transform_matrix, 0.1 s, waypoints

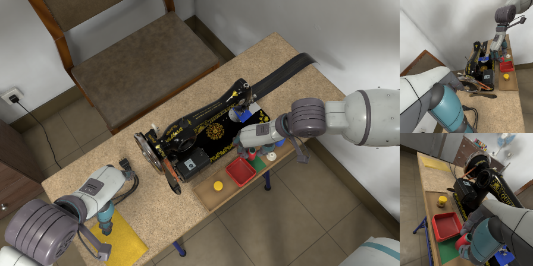R 547 -262 819, -1 0 -100, 71 71 0, 21, tips 21 35 153, 34 76 155, 9 77 154. L 594 132 1027, -1 0 -100, -58 81 1, 83, tips 22 14 152, 22 -126 154, 8 -54 93. Base. Camera 324 61 1800, 35 -21 -91, -59 -81 -3
right matrix: -0.707 0.707 -0.005 0.547 0.707 0.707 0.001 -0.262 0.004 -0.003 -1.000 0.819; gripper: 0.021; thumb: 0.021 0.035 0.153; index: 0.034 0.076 0.155; middle: 0.009 0.077 0.154
left matrix: -0.813 -0.582 -0.007 0.594 -0.582 0.813 0.003 0.132 0.004 0.006 -1.000 1.027; gripper: 0.083; thumb: 0.022 0.014 0.152; index: 0.022 -0.126 0.154; middle: 0.008 -0.054 0.093
base: 0.000 0.000 0.000

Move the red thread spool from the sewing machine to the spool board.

right matrix: -0.698 0.716 -0.010 0.547 0.716 0.698 -0.002 -0.261 0.005 -0.009 -1.000 0.819; gripper: 0.024; thumb: 0.021 0.033 0.153; index: 0.034 0.078 0.155; middle: 0.009 0.080 0.154
left matrix: -0.813 -0.582 -0.007 0.594 -0.582 0.813 0.003 0.132 0.004 0.006 -1.000 1.026; gripper: 0.084; index: 0.022 -0.130 0.153; middle: 0.008 -0.055 0.095
